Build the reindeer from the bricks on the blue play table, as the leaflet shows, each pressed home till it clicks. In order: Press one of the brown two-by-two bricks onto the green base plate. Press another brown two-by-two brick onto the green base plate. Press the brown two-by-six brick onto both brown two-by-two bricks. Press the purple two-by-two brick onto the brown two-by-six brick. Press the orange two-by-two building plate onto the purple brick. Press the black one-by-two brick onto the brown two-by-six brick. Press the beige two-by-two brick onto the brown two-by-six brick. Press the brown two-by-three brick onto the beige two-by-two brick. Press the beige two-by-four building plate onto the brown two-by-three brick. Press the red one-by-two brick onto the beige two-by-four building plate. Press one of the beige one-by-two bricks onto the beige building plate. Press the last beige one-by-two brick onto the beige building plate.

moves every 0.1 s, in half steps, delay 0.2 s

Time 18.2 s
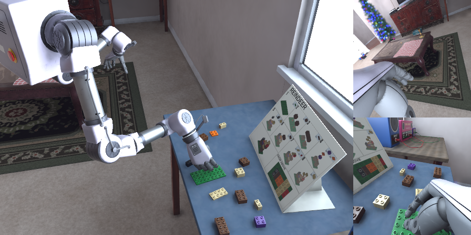C536 R532717475546586519525508403006t515532624i522561626m505544574r489540566l473538559e439666442 L418698641508599510576500435096t515512623i526395624m505394625r484394622l460398603e370664567

R449480542496482502500t500491500i501509500
R459490532496486502500
R473500523499490502500i500502500
R486504512500494500500
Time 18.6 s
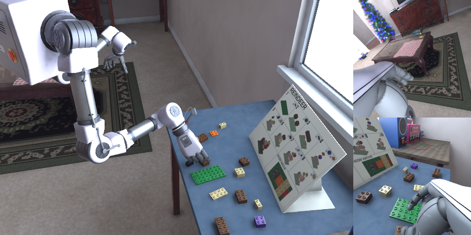C536 R523713483543588522535506406023t515521624i523573626m505544574r489540566l473538559e429668446 L418698641508599510576500435096t515512623i526395624m505394625r484394622l460398603e370664567

hold
hold
hold
R512506501
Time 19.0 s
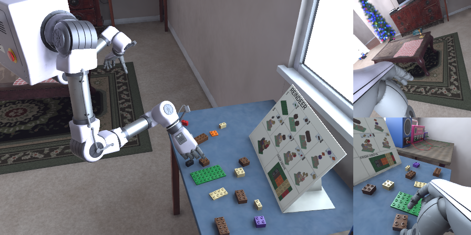C536 R520713485542588523538506408025t515519624i523574626m505544574r489540566l473538559e427669447 L418698641508599510576500435096t515512623i526395624m505394625r484394622l460398603e370664567

R522514501
R526524502500498500500
R522532501
R510534500
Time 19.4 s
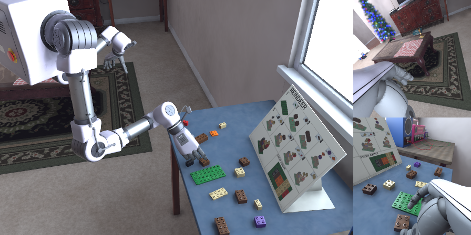C536 R523715485542588523538506408025t515519624i523574626m505544574r489540566l473538559e430669447 L418698641508599510576500435096t515512623i526395624m505394625r484394622l460398603e370664567

R503530500
R500522500
R500516500
hold
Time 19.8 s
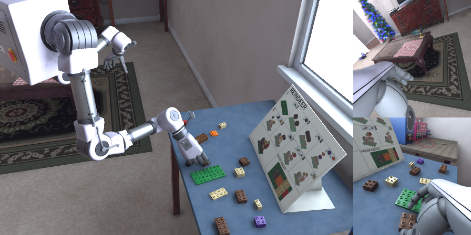C536 R525722485542588523539506408025t515519624i523574626m505544574r489540566l473538559e431669449 L418698641508599510576500435096t515512623i526395624m505394625r484394622l460398603e370664567

hold
hold
Rt500504500i500496500
Rt500505500i500495500
Rt500505500i500495500
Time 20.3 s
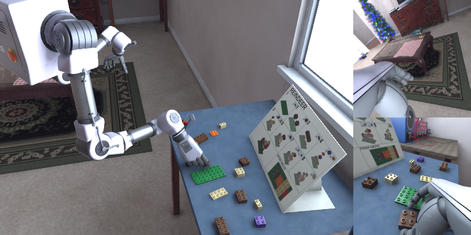C536 R525724486542588523539506408025t515519624i523574626m505544574r489540566l473538559e431669449 L418698641508599510576500435096t515512623i526395624m505394625r484394622l460398603e370664567

Rt500504500i500495500
Rt500504500i500495500
Rt500500499i500499500
Rt501509498i500491497m500500499r500500499l500500499
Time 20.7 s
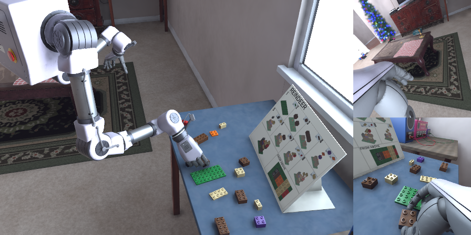C536 R525723485542588523539506408016t515524625i522568626m505544574r489540566l473538559e431669449 L418698641508599510576500435096t515512623i526395624m505394625r484394622l460398603e370664567

Rt502518495i499483494m500500497r500500497l500500497
Rt502524493i498477491
Ri498479492m500500497r500500497
R500496500t504524493i498478492m500500497r500500497l500500498
